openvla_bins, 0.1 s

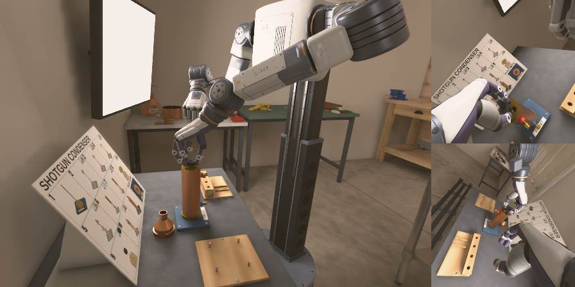R -64 -58 892, -3 95 31, -11 30 -95, 35, tips 15 21 124, 24 71 125, 7 72 125, -10 40 66, -22 39 60. L -75 51 692, -2 95 31, 99 6 -13, 17, tips 16 -28 124, 25 -59 125, 6 -60 125, -10 -41 57, -22 -42 51. Base. Camera 464, 3 -95 -31

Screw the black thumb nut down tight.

128 128 128 128 128 128 93 128 128 128 128 128 128 128 128 128 128 128 128 128 128 128 128 128 128 127 146 134 5 128 128 128 128 128 128 128 128 128 128 127 128 128 128 128 128 128 128
